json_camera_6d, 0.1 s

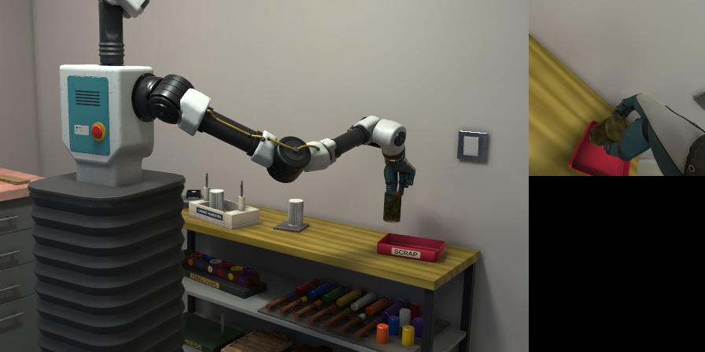R 384 59 1876, -2 98 19, 51 -16 85, 43, tips 15 16 124, 24 74 126, 6 73 125, -10 43 56, -22 42 51. Base. Camera 567, 2 -98 -19
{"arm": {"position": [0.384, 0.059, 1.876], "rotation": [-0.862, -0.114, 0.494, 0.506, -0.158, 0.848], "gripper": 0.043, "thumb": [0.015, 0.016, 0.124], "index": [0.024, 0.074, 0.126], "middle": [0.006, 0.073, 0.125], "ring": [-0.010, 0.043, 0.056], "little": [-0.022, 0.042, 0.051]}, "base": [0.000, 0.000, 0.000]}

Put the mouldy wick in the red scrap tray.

{"arm": {"position": [0.405, 0.082, 1.859], "rotation": [-0.750, -0.139, 0.647, 0.662, -0.136, 0.737], "gripper": 0.028, "thumb": [0.016, 0.031, 0.122], "index": [0.023, 0.066, 0.124], "middle": [0.006, 0.066, 0.123], "ring": [-0.010, 0.043, 0.055], "little": [-0.021, 0.042, 0.051]}, "base": [0.000, 0.000, 0.000]}
